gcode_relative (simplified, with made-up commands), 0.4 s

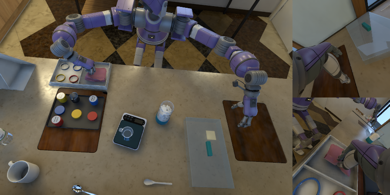R 489 -327 889, 0 1 -100, -10 99 1, 0, tips 14 37 125, 25 48 125, 6 49 126, -10 43 55. L 662 526 950, 0 0 -100, -97 -26 0, 88, tips 15 5 124, 24 -98 126, 7 -98 125, -10 -40 66. Base. Camera 1078 26 1697, -51 1 -86, -14 99 9

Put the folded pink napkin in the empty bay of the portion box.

T1 G91 G1 X0.8 Y-3.9 Z-3.1
T2 G91 G1 X0.0 Y0.0 Z0.0 A0.0 B0.0 C0.0 S87.6
